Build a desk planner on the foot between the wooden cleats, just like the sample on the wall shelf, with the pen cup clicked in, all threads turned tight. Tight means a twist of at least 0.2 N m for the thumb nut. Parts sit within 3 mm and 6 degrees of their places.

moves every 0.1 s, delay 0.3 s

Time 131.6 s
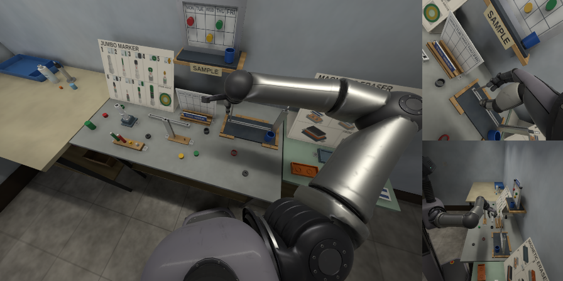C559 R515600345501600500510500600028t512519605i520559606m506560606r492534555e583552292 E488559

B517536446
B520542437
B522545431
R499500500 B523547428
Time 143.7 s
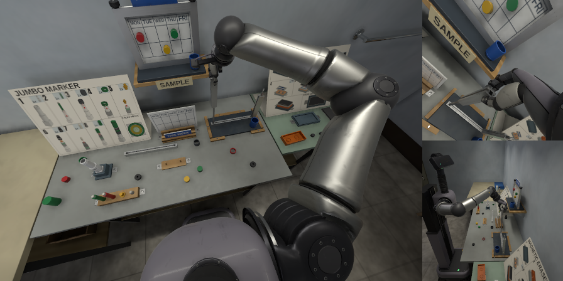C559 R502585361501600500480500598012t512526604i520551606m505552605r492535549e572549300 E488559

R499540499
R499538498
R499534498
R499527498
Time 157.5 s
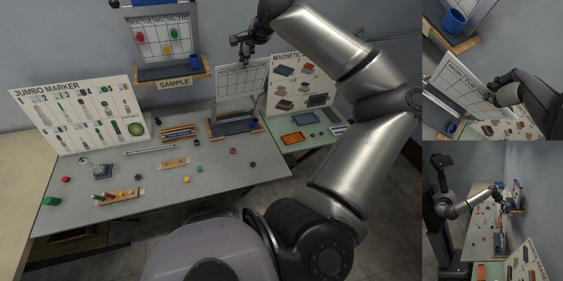C559 R528571369506600501485500599000t513532604i520543605m506544605r492537546e580548294 E488559

hold
hold
hold
R498499499
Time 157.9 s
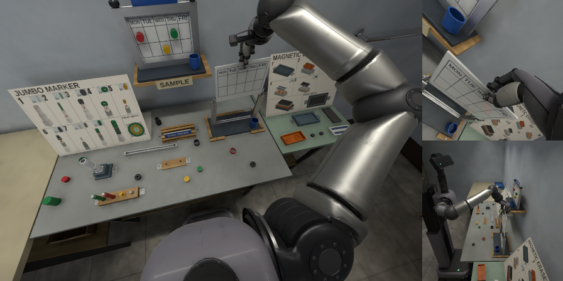C559 R528571369506600501486500599000t513532604i520543605m506545605r492537546e580548294 E488559

R498500499
R498502499
R499503499
R499503499
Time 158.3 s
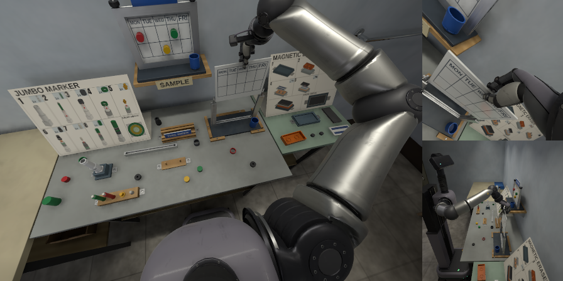C559 R528571369506600501486500599000t513532604i520543605m506545605r492537546e580548294 E488559

R499503499
R499503499
hold
hold
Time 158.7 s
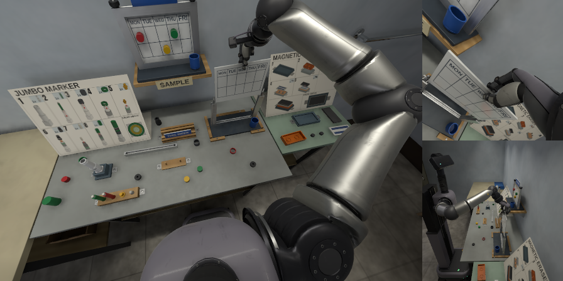C559 R528573369506600501486500599000t513532604i520543605m506545605r492537546e580549294 E488559

hold
hold
hold
hold
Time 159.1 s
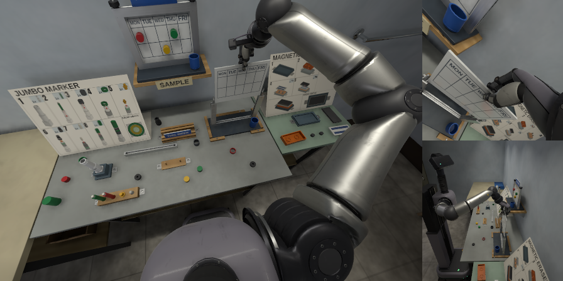C559 R528573369506600501486500599000t513532604i520543605m506545605r492537546e580549294 E488559

hold
R498499499
R498497499t504516493i498492497m499492496
R498495499
R499493499
R499492499
hold
R499494499
hold
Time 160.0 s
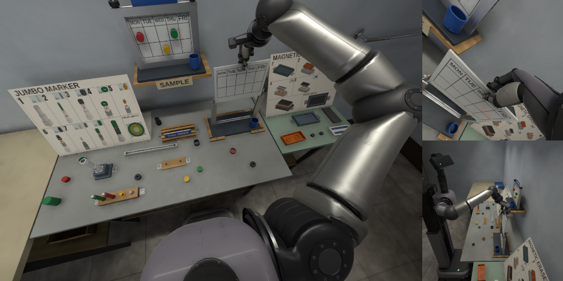C559 R528573369506600501486500599000t514533604i521544606m506545605r492537546e580548294 E488559

hold
R499498498
hold
hold
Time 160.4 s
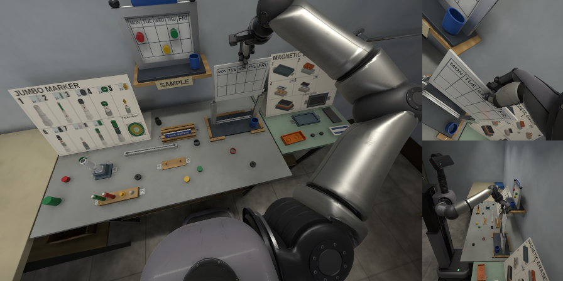C559 R528571369506600501486500599000t514533604i521544606m506544605r492537546e580548294 E488559

hold
hold
R499499499
R499499500500499499500
hold
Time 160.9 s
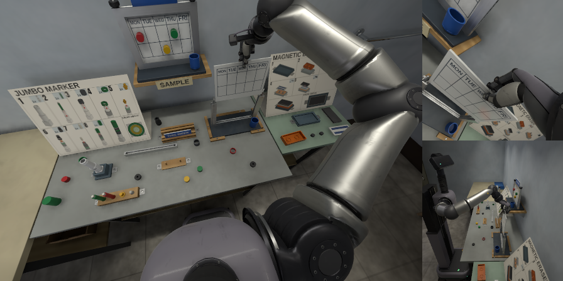C559 R528571369506600501486500599000t514533604i521544606m506544605r492537546e580548294 E488559

R499499500500498499500
R499500500500497499500
R499500500
R499501500
R499502499
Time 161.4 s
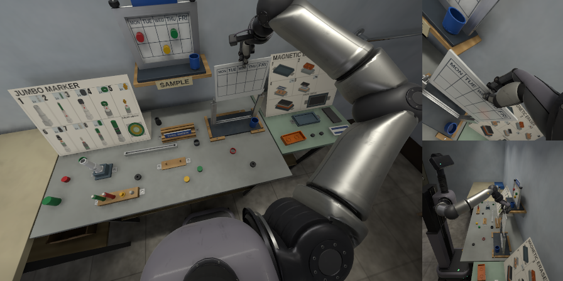C559 R528571370507600501484500599000t514533604i521544606m506544605r492537546e580548294 E488559

R499503499
R499503499
R499504499
hold
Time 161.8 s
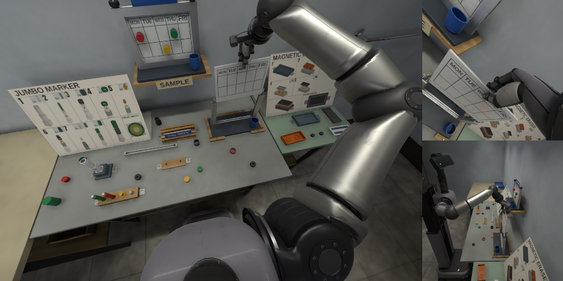C559 R528572370507600501482500598000t514533604i521544606m506544605r492537546e580548294 E488559

R499502499
hold
hold
hold
